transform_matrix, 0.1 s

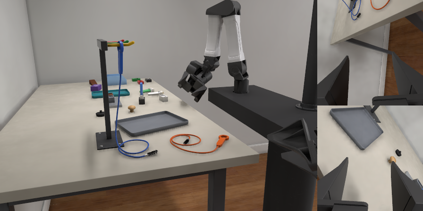R 311 -307 94, 78 54 -31, 61 -54 58, 75. L 294 327 89, 69 -58 -43, -65 -24 -72, 75. Camera 643 805 331, -18 -95 -26, -98 19 -3
right matrix: -0.147 0.609 0.780 0.311 0.645 -0.538 0.542 -0.307 0.750 0.583 -0.313 0.094; gripper: 0.075
left matrix: -0.316 -0.652 0.689 0.294 -0.778 -0.238 -0.581 0.327 0.543 -0.720 -0.433 0.089; gripper: 0.075

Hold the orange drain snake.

right matrix: -0.228 0.606 0.762 0.317 0.685 -0.456 0.568 -0.296 0.692 0.652 -0.311 0.096
left matrix: -0.420 -0.637 0.646 0.296 -0.781 -0.109 -0.615 0.317 0.462 -0.763 -0.451 0.090
